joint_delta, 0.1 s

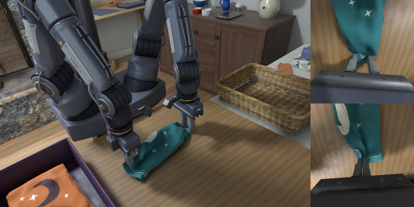R joints -33 37 -26 116 -8 34 -72, 398 -135 39, 0 0 -100, 100 0 0, 2. L joints -29 40 -19 119 -15 29 -67, 385 124 13, 0 0 -100, -100 6 0, 29. Torso joints 461. Base. Camera 860 -319 558, -69 46 -55, 60 79 -10

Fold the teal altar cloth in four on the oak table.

R500499500500500501500499 L502503500501500496500491
